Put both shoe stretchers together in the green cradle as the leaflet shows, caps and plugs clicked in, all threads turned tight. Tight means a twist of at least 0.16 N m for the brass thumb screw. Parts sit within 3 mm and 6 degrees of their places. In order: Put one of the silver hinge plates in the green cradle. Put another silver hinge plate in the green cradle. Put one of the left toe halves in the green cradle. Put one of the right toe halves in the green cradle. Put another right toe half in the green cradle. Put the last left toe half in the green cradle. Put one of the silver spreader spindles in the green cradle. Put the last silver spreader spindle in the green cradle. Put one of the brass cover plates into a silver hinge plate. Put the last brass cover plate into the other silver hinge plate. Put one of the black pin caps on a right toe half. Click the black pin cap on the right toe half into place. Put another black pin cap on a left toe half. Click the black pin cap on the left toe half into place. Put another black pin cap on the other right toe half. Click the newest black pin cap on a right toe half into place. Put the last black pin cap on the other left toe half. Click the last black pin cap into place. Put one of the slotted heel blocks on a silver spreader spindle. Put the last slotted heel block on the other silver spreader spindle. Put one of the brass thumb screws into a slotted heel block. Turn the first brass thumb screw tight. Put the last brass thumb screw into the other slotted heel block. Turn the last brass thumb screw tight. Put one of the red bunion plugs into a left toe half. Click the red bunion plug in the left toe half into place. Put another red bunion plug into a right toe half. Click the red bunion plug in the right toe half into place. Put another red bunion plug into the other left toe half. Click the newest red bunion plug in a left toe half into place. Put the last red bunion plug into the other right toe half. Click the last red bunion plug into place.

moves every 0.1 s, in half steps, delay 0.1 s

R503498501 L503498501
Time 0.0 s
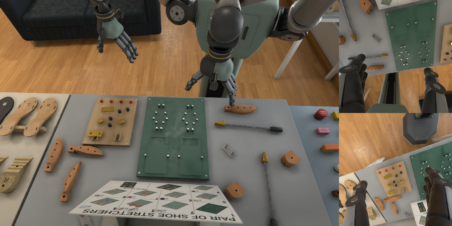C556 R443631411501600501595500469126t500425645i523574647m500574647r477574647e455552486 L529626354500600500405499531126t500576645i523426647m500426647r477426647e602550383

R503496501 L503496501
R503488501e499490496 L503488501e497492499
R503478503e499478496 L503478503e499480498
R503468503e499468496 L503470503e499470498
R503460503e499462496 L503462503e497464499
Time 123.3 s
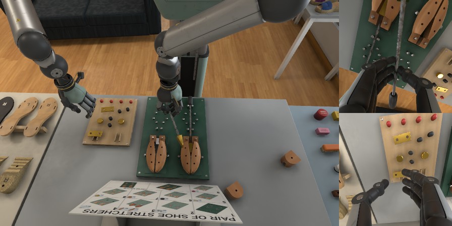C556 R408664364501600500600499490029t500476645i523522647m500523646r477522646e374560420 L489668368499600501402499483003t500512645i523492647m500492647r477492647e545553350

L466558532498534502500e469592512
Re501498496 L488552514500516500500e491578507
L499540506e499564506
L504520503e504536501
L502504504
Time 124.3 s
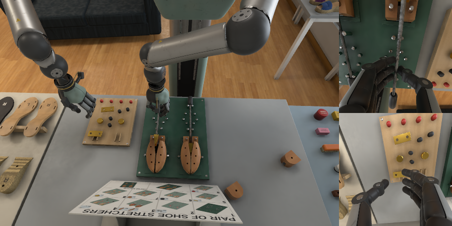C556 R408664363501600500600499490029t500476645i523522647m500523646r477522646e374560420 L482681375499600501400499504003t500512645i523492647m500492647r477492647e542572351

hold
hold
L502504504498502502500
L505510505499502504500e512522499
L505514505e514534500
L504516503500500502500e506530503
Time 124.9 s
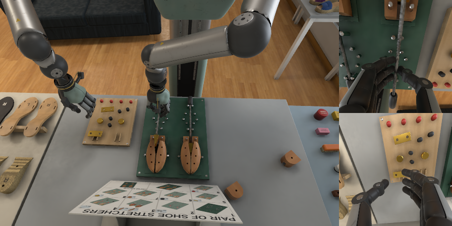C556 R408664363501600500600499490029t500476645i523522647m500523646r477522646e374560420 L482683375497600500400497505003t500512645i523492647m500492647r477492647e544576351

L502510502
L502502502
hold
hold
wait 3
L501498494
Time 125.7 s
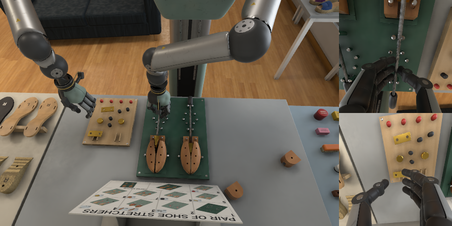C556 R408664363501600500600499490029t500476645i523522647m500523646r477522646e374560420 L482685375497600500400497505003t500512645i523492647m500492647r477492647e545577351

L500498486
L502498482
L502498484
L501500492e504506500
L502504500e506516501
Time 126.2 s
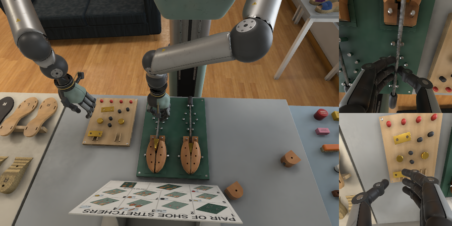C556 R408664363501600500600499490029t500476645i523522647m500523646r477522646e374560420 L482685371497600500400497505003t500512645i523492647m500492647r477492647e546577351

L502508504e504522503
L503510506e503526506
L503514506e499520506
L503518506
L502518504
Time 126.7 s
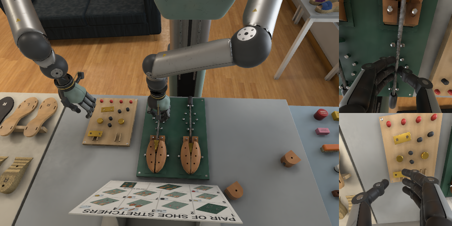C556 R408664363501600500600499490029t500476645i523522647m500523646r477522646e374560420 L482688371497600500400497505003t500512645i523492647m500492647r477492647e547583352

L502514502
L502508502
hold
hold
Lt500492497i500503499m500505498r500505498
Lt500497499i500501500m500502499r500502499
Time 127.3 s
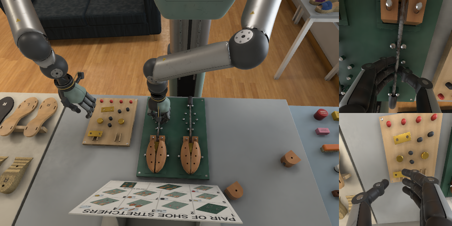C556 R408664363501600500600499490029t500476645i523522647m500523646r477522646e374560420 L482691371497600500400497505003t500512645i523493647m500492647r477492647e547584353

Lt500501500i500499500m500499500r500499500
hold
Li500498500m500499500r500499500
Lt500500499m500498500r500498500
Lt500502499i500495500m500497500r500496500
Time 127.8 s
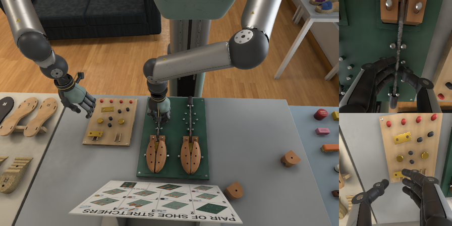C556 R408664363501600500600499490029t500476645i523522647m500523646r477522646e374560420 L482691371497600500400497505006t500515645i523492646m500491647r477491647e547584353

Lt500505500i500491501m500493500r500493500
Lt500505500i500489501r500495500
Lt500503500i500489501
Lt500499500i500489502m500499500
hold
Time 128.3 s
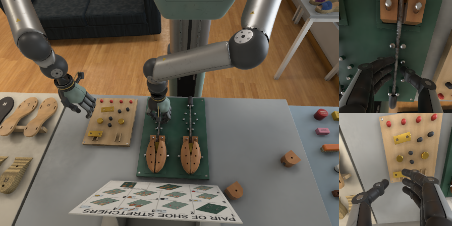C556 R408664363501600500600499490029t500476645i523522647m500523646r477522646e374560420 L482691371497600500400497505017t500519645i523488645m500484647r477485647e547584353

Rt500497501i500504501m500502501r500504501 Li500490503
Rt500485505i500519503m500514504r500517503 Li500490503
Rt500470505i500545501m500533504r500545501
Rt500457501i500567487m500544500r500568488 Li500489504
Rt500460496i500560480m500538496r500561480
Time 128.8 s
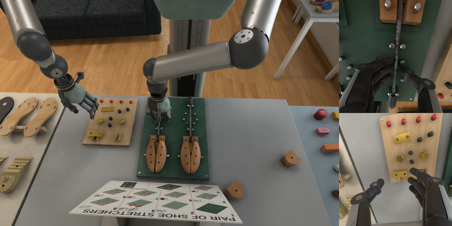C556 R408664363501600500600499490082t500452650i523563649m500552651r477564649e374560420 L482691371497600500400497505015t500517645i523486645m500485647r477485647e547584353

Rt500473495
Rt500485495i500516489r500515489 L504502503i500489504
Ri500507495m500503499r500507494
Rt500497499 Li500489504
R504504500t500502499m500496500r500504496 L506494503i500489504
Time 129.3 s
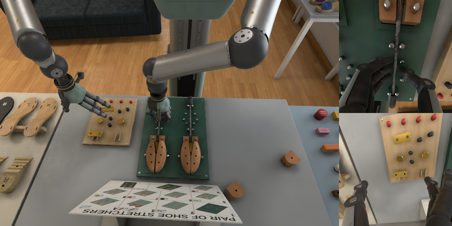C556 R408664363501600500600499490126t500425645i523602629m500574647r477599632e374560420 L482691371497600500400497505015t500517645i523485646m500485647r477485647e546584353

R505514493500498500500t500507500m500493500 L506478503
R510530483t500510500m500490500 L506458503i500490504
R513548472500496500500t500510500m500490500e516516450 L504438500i500503499
R514558466500494500500t500509500m500489500e519524441 L508428499500498500500i500508497
R514560464500494500500t500508500m500489500 L516424500500496500500i500509497
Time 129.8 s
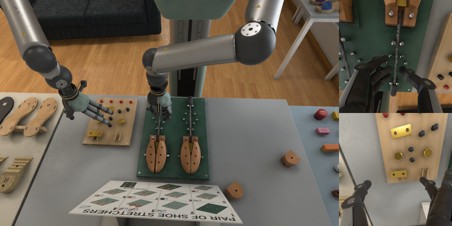C556 R410674357501600501600499493105t500437645i523603629m500560647r477598633e377563410 L483678371497600500400497504015t500517645i523479648m500485647r477485647e549577350

R513552472t500506500m500489500 L530422496500492500500e524440483
R509536489t500506500m500489500 L548424494502490498500e534430482
R506518497t500506500m500496500e505508489 L570434493502486498500e554424481
R502506502t500507500m500496500e503504494 L590450491500480500500e576434483
Rt500508500m500496500 L607466487500476500500e595452486
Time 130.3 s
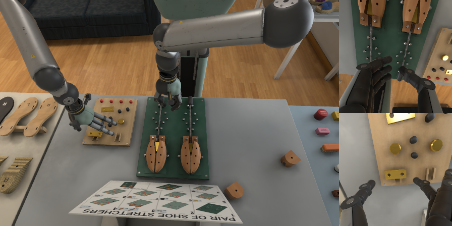C556 R412684353501600501600499495085t500445646i523603629m500548647r477598633e380566402 L498660369497600499400497492015t500517645i523484647m500485647r477485647e563558344

Rt500504500m500499500 L619484485502474498500
Rt500501500i500499501m500493500r500503497 L625494483502472498500
Rt500498500i500500499m500499500r500504496 L625498483502472498500
Rt500502500m500499500 L625500485502474498500
Rt500505499 L623500487500474500500
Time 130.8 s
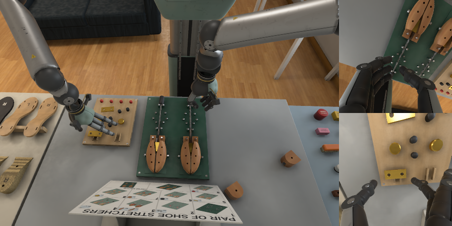C556 R412684353501600501600499495078t500448646i523601631m500544647r477598634e380566402 L531658363498600500406498467015t500517645i523484647m500485647r477485647e597555345

Rt500503500i500502498m500497500 L621498487500472498500
Rt500505499i500502499m500492499r500503497 L623498485500472498500e626490555
Rt500502500i500504497m500501500r500505496 L623500483500474498500e623494567
R502498502 L623500483500472498500e623508582
Rt500501500 L621500485500472498500e610508589
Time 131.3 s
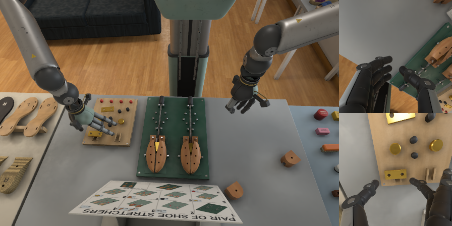C556 R412684353501600501600499495071t500453645i523602630m500542647r477599632e380566402 L565658357499600499418499443015t500517645i523484647m500485647r477485647e632555362

L623500485500474498500e599502597
Rr500502498 L615500484500476498500e576504589
Ri500502498 L603506487500476498500e560510581
L575516491500482500500e535510554
Rr500502498 L538524495500492500500e513512521
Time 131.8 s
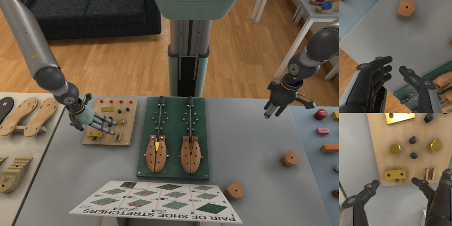C556 R412683353501600501600499495073t500454645i523601631m500544647r477601631e380566402 L594660353499600499432499427015t500517645i523484647m500485647r477485647e653556386

L514522498500498498500e498510496
L502510500
Rr500503497
hold
hold
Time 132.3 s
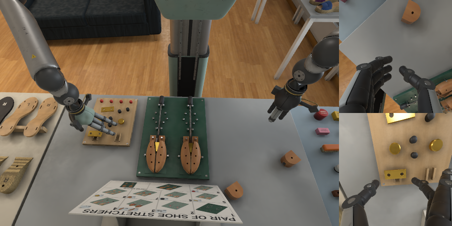C556 R412684353501600501600499495073t500454645i523601631m500544647r477601631e380566402 L596663352500600499433500426015t500517645i523484647m500485647r477485647e653558386

hold
hold
L498498502
hold
hold
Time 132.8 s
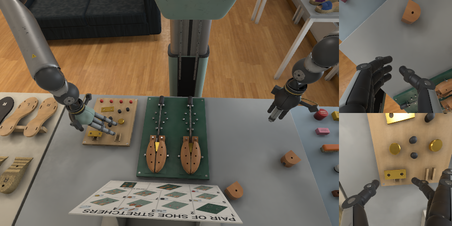C556 R412684353501600501600499495073t500454645i523601631m500544647r477601631e380566402 L596663353500600499433500426015t500517645i523484647m500485647r477485647e653558386

L500500502
hold
R500500502
R500510502
R502522502
R500532504
R500534504
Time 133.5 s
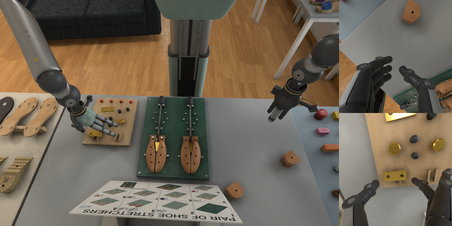C556 R412688353501600501600499495073t500454645i523601631m500544647r477601631e381568401 L596663353500600499433500426015t500517645i523484647m500485647r477485647e653558386

R500530502 L500498502
R500522502
R500512504
hold
hold
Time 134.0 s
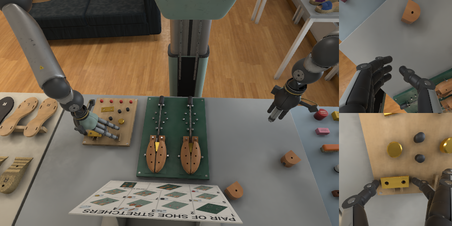C556 R412693353501600501600499495073t500454645i523601631m500544647r477601631e382570399 L596663353500600499433499426015t500517645i523484647m500485647r477485647e653558386

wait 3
Rm500501500
hold
hold
Rt500503500i500502498m500497500r500502498
Rt500505500m500495500
hold
Rt500505500m500495500
Rt500505500m500495500
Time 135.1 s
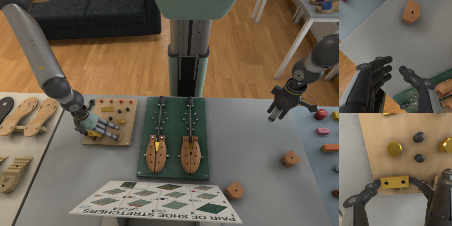C556 R412693353501600501600499495065t500458645i523600631m500541646r477600632e382570399 L596663352500600499433500426015t500517645i523484647m500485647r477485647e653558386

Rt500505500m500495500
Rt500505500m500495500
Rt500505500m500495500
Rt500503500i500502498
Rt500509499i500499500m500485498r500500499
Rt500515497i500496503m500476495r500497503
Rt500517496i500494505m500474494r500494505
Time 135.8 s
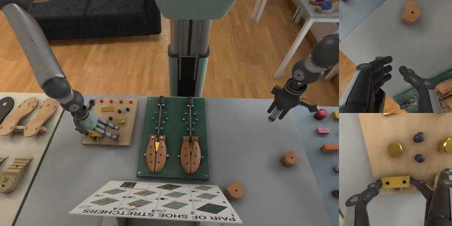C556 R412693353501600501600499495057t500462645i523597634m500537646r477598634e382570399 L596663352500600499433500426015t500517645i523484647m500485647r477485647e653558386

R500490502t500519496i500495504m500474494r500494504
R500476502i500497502r500494504
R502460500i500497502r500495503
R506446501r500493504
R522440499i500497502r500493504
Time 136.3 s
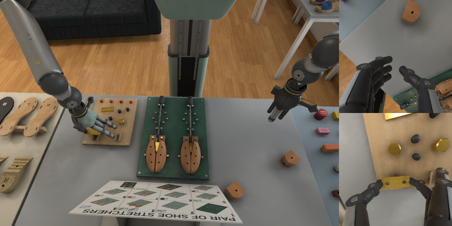C556 R413686353501600500600499495056t500463645i523590639m500537646r477589639e380567402 L596663352500600499433500426015t500517645i523484647m500485647r477485647e653558386

R546440496i500497502r500493504
R576458493r500494503e517484460
R603478489e536496431
R617492488r500496502e550504415
R624498489e560512412
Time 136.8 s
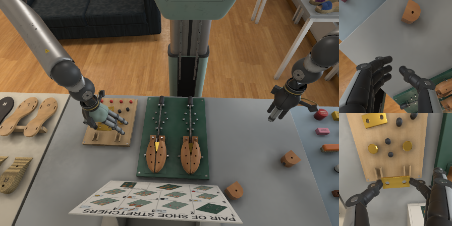C556 R435676350501600501600499495056t500463645i523587641m500537646r477581644e387565390 L596663352500600499433500426015t500517645i523484647m500485647r477485647e653558386

R622498489e564510416
R622498491e574512416
R624498489e583514419
R620498489e588514427
R612504490
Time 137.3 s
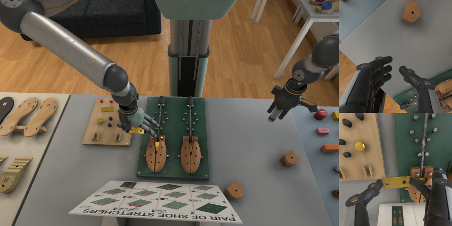C556 R468676346500600501600500495056t500463645i523587641m500537646r477579645e408568367 L596663352500600499433499426015t500517645i523484647m500485647r477485647e653558386

R592518493
R564528496
R526532501
R504524501
hold
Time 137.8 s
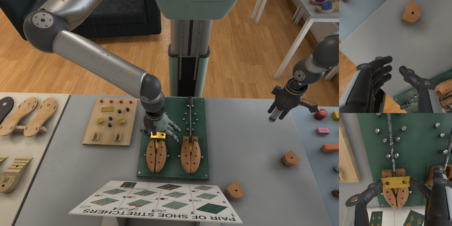C556 R483683345500600501600500495056t500463645i523587641m500537646r477579645e421575360 L596663352500600499433499426015t500517645i523484647m500485647r477485647e653558386

R498500502
hold
hold
hold
hold
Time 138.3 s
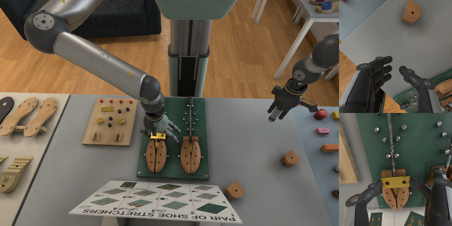C556 R483683345500600501600500495056t500463645i523587641m500537646r477579645e421575360 L596663352500600499433499426015t500517645i523484647m500485647r477485647e653558386

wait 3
R496498502
hold
R496500502
hold
hold
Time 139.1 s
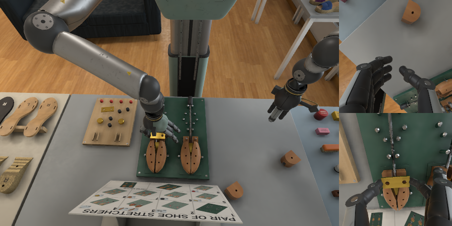C556 R482684345500600501600500495056t500463645i523587641m500537646r477579645e420575360 L596663352500600499433499426015t500517645i523484647m500485647r477485647e653558386

R494504501
R492510501
R494514503
R496514502
R498508500
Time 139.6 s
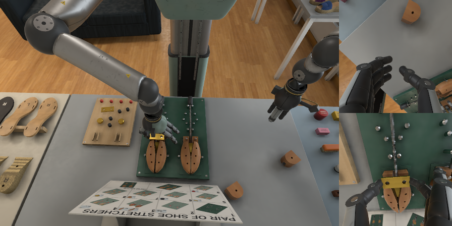C556 R481686345500600501600500495056t500463645i523587641m500537646r477579645e420577361 L596663352500600499433499426015t500517645i523484647m500485647r477485647e653558386

hold
hold
hold
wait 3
R498504502
R498510502
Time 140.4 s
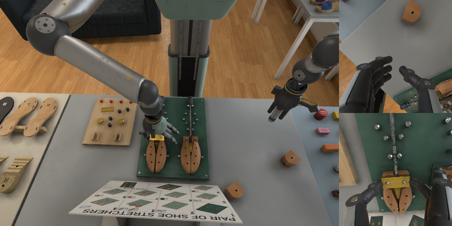C556 R481687345501600501600500495056t500463645i523587641m500537646r477579645e420577361 L596663352500600499433499426015t500517645i523484647m500485647r477485647e653558386

hold
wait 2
Rt500509499m500486498r500499500
R498500502t500499500m500499500r500501500
Rm500501500r500501500
Rt500499500
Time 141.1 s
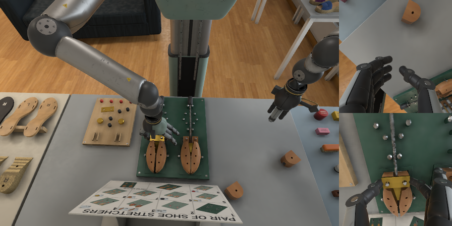C556 R481689345501600501600500495058t500462645i523587641m500538647r477579645e420578361 L596663352500600499433499426015t500517645i523484647m500485647r477485647e653558386

Rr500499500
Rt500499500m500501500
Rt500495500i500501499m500504500r500501499
Rt500491500i500508494m500507500r500513493
Rt500493500i500509494m500505500r500514492
Rt500496500i500511492m500502500r500516490
R498496502t500502500i500510492m500498500r500515489
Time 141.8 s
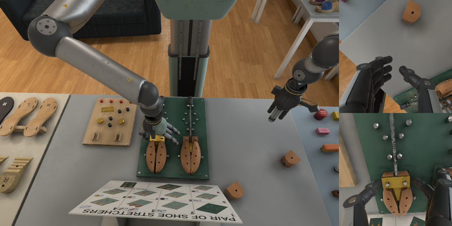C556 R481689345500600501600500495072t500455645i523594636m500545647r477590639e420578361 L596663352500600499433499426015t500517645i523484647m500485647r477485647e653558386

R498482502t500507500m500494500
R495464505500496500500t500510500m500491500e490474499
R472454520500480500500t500511500m500489500e467464510
R446452537500460500500t500512500m500488500e445460525
R418468556500440500500t500502500m500497500e423462544
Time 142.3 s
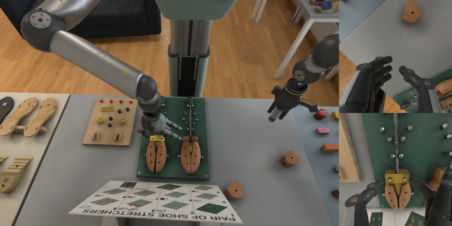C556 R477681347500600501600500506053t500464645i523602629m500535647r477602629e413571364 L596663352500600499433499426015t500517645i523484647m500485647r477485647e653558386

R398490569500426500500t500506499i500498501m500492499r500498502e413470561
R388500576500418500500t500502500i500500499m500498500r500500499
R392500576500418500500t500501500i500501499m500499500
R392500574500418500500t500504499i500501500m500495499r500499500e407498614
R392500574500418500500t500502500i500501500m500499500r500502498e415500629
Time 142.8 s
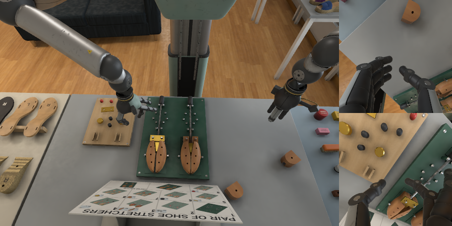C556 R450678366501600500571499570042t500469645i523603629m500529646r477600632e388566388 L596663352500600499433499426015t500517645i523484647m500485647r477485647e653558386

R394500574500418502500m500498500e428496634
R398500571500420502500
R408508568500426502500
R422516556500438500500e476508618
R448526537500460500500
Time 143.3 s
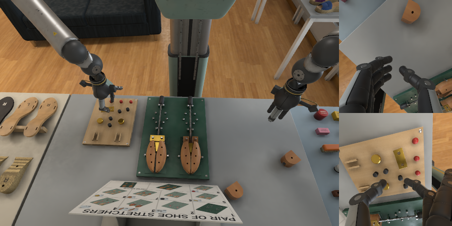C556 R423680385501600500506500600038t500471645i523602629m500527646r477599632e374566426 L596663353500600499433500426015t500517645i523484647m500485647r477485647e653558386

R478530515500482502500r500504496
R494520503
hold
hold
hold
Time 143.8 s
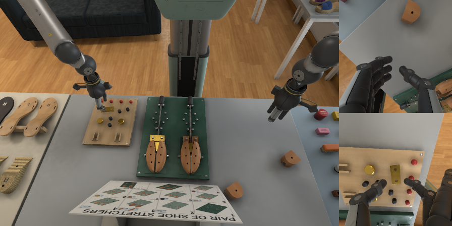C556 R418685388501600501493499600038t500471645i523602629m500527646r477599633e374567427 L596663352500600499433500426015t500517645i523484647m500485647r477485647e653558385

R500500504
hold
hold
hold
hold
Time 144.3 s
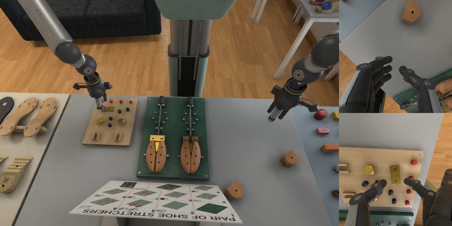C556 R418685388501600501493500600038t500471645i523602629m500527646r477599633e374567427 L596663352500600499433500426015t500517645i523484647m500485647r477485647e653558385

hold
R502498502
R504498501
hold
hold
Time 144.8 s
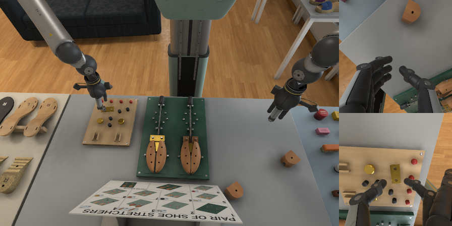C556 R419685388501600500493500600038t500471645i523602629m500527646r477599633e374567427 L596663352500600499433500426015t500517645i523484647m500485647r477485647e653558386

hold
R500510502
R502522504
R502530502500500498500
R502530502
R500526502r500504496
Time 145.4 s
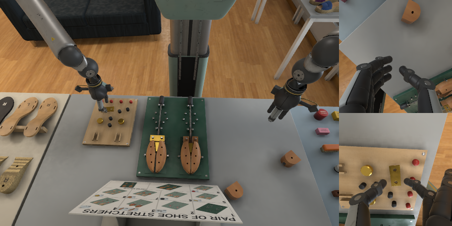C556 R419690388501600501493499600038t500471645i523602629m500527646r477599633e374569423 L596663352500600499433500426015t500517645i523484647m500485647r477485647e653558386

R500522502
R500512502
R500504504
Rr500504496
hold
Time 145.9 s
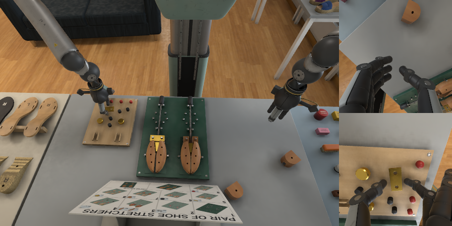C556 R419693388501600500493500600037t500471645i523602629m500527646r477598633e375569422 L596663353500600499433499426015t500517645i523484647m500485647r477485647e653558385

Rm500501501
hold
Rr500504496
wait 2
R500502504t500503501m500498501
R499500506t500504500m500496500
Rt500505500m500496500
Rt500506500m500495500
Rm500495500
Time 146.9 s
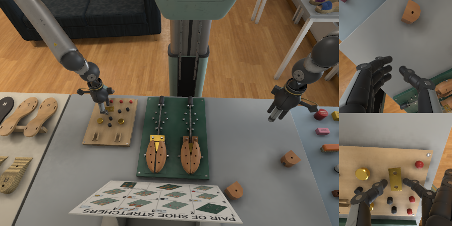C556 R419693388502600500493500600031t500474645i523602629m500523646r477598633e375569422 L596663352500600499433500426015t500517645i523484647m500485647r477485647e653558386

Rt500505500m500495500
Rt500506500m500495500
Rt500506500m500495500r500505496
Rt500506500m500495500
Rt500506500m500499500
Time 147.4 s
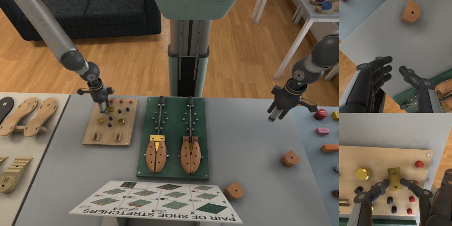C556 R419693388502600500493500600020t500479646i523602629m500517647r477600632e375569422 L596663352500600499433500426015t500517645i523484647m500485647r477485647e653558386

Rt500505498m500494498
Rt500506497i500498501m500491496r500499500
Rt500507497i500497502m500489496r500498501
Ri500496503r500498502
Rt500506499i500496504m500492498
R500498502t500505499i500496503m500491497r500501499
